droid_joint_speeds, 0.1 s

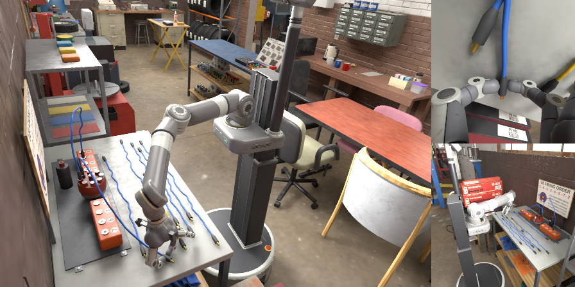R joints -14 85 68 56 142 -88 56, 577 485 4, -13 8 -99, -82 -56 6, 11, tips 0 -18 157, 30 124 157, 0 16 160, -30 124 157. Torso joints 845. Base. Camera 764 1181 904, -39 -77 -50, -91 41 7

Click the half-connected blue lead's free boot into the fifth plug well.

[0.00, 0.00, 0.00, 0.00, 0.00, 0.00, 0.00, 1.00, 0.000, 0.045, -0.032, 0.000, -0.025, 0.015, 0.000, -0.072, -0.053, 0.000, -0.025, 0.015, 0.000, 0.000, 0.000, 0.00]
